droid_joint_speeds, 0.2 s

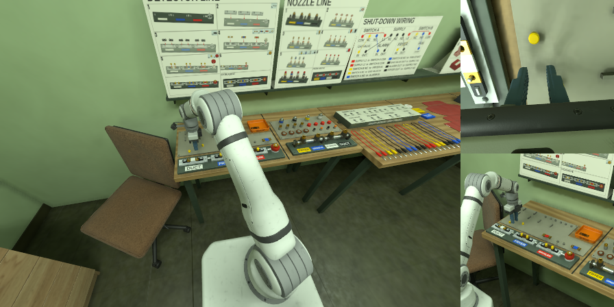R joints -21 45 77 0 57 108, 660 234 28, 0 1 -100, 100 5 0, 24. Torso joints 410. Camera 4 138 627, 69 -11 -72, -15 -99 0

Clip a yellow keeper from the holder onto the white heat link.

[0.00, 0.01, -0.01, 0.00, 0.01, 0.00, 0.78, 0.000]
